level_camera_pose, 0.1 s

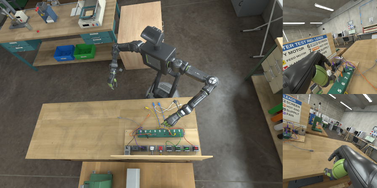R -472 1311 742, 10 90 -43, -52 -33 -79, 15, tips 15 26 125, 16 68 126, 6 43 74, -10 40 66, -22 39 59. L 1 1263 344, -62 78 -6, 54 47 70, 20, tips 15 -22 124, 15 -71 126, 7 -43 74, -10 -40 66, -21 -39 60. Base. Camera 1492, -13 89 44, 99 15 0
R382828436510590457448467421015t500500500i500500500m500500500r500500500l500500500 L500816336438578494554547570020t500500500i500500500m500500500r500500500l500500500 B500500500

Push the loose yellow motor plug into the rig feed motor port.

R393831429509592462449472419015 Lt500499500m500500499
